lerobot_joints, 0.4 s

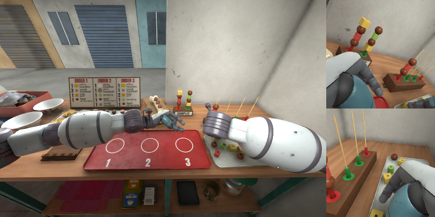R joints 102 48 -81 125 34 -115 155, 704 -213 62, 50 9 -86, 17 -99 0, 24, tips 21 27 153, 22 89 155, 9 54 93. L joints 94 56 -78 121 49 -22 100, 681 -5 106, -7 -89 -44, -100 6 3, 16, tips 21 -32 153, 23 -83 155, 8 -54 92. Torso joints 379. Base. Head 10 34. Camera 241 16 507, 82 14 -56, 17 -98 0
{"right_j1.pos": 102.0, "right_j2.pos": 47.6, "right_j3.pos": -81.1, "right_j4.pos": 124.7, "right_j5.pos": 33.9, "right_j6.pos": -114.6, "right_j7.pos": 155.5, "right_grip.pos": 20, "right_thumb_x.pos": 21.4, "right_thumb_y.pos": 27.3, "right_thumb_z.pos": 153.3, "right_index_x.pos": 22.1, "right_index_y.pos": 88.6, "right_index_z.pos": 154.6, "right_middle_x.pos": 8.6, "right_middle_y.pos": 53.9, "right_middle_z.pos": 92.9, "left_j1.pos": 94.1, "left_j2.pos": 55.9, "left_j3.pos": -77.7, "left_j4.pos": 120.5, "left_j5.pos": 48.6, "left_j6.pos": -22.2, "left_j7.pos": 99.7, "left_grip.pos": 13, "left_thumb_x.pos": 21.2, "left_thumb_y.pos": -32.4, "left_thumb_z.pos": 153.4, "left_index_x.pos": 22.6, "left_index_y.pos": -83.3, "left_index_z.pos": 155.3, "left_middle_x.pos": 8.1, "left_middle_y.pos": -54.0, "left_middle_z.pos": 92.2, "t1.pos": 378.6, "forward.pos": 0.0, "left.pos": 0.0, "turn_left.pos": 0.0, "pan.pos": 9.9, "tilt.pos": 33.9}

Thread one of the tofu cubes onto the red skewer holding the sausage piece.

{"right_j1.pos": 100.9, "right_j2.pos": 47.3, "right_j3.pos": -81.8, "right_j4.pos": 123.5, "right_j5.pos": 32.7, "right_j6.pos": -113.4, "right_j7.pos": 155.6, "right_grip.pos": 17, "right_thumb_x.pos": 21.4, "right_thumb_y.pos": 30.8, "right_thumb_z.pos": 153.3, "right_index_x.pos": 22.6, "right_index_y.pos": 85.6, "right_index_z.pos": 154.6, "right_middle_x.pos": 8.6, "right_middle_y.pos": 54.1, "right_middle_z.pos": 93.1, "left_j1.pos": 94.2, "left_j2.pos": 55.9, "left_j3.pos": -77.7, "left_j4.pos": 120.4, "left_j5.pos": 48.7, "left_j6.pos": -22.1, "left_j7.pos": 99.7, "left_grip.pos": 13, "left_thumb_x.pos": 21.4, "left_thumb_y.pos": -32.5, "left_thumb_z.pos": 153.4, "left_index_x.pos": 22.9, "left_index_y.pos": -82.5, "left_index_z.pos": 155.2, "left_middle_x.pos": 8.5, "left_middle_y.pos": -54.1, "left_middle_z.pos": 91.9, "t1.pos": 378.3, "forward.pos": -0.2, "left.pos": 0.1, "turn_left.pos": 0.0, "pan.pos": 9.9, "tilt.pos": 33.9}
